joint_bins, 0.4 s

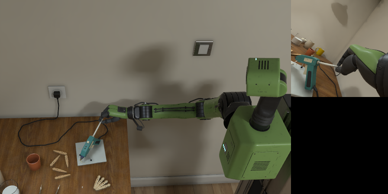R joints -1 41 90 -7 37, 591 -418 138, 72 -10 -69, 69 0 72, 0, tips 16 39 124, 16 56 125, 6 45 63, -10 41 56. Torso joints 691. Camera 544 736 1400, -10 -72 -69, -99 8 6

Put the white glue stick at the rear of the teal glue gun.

129 127 127 129 127 1 128 128 128 128 128 128 128 128 128 128 128 128 128
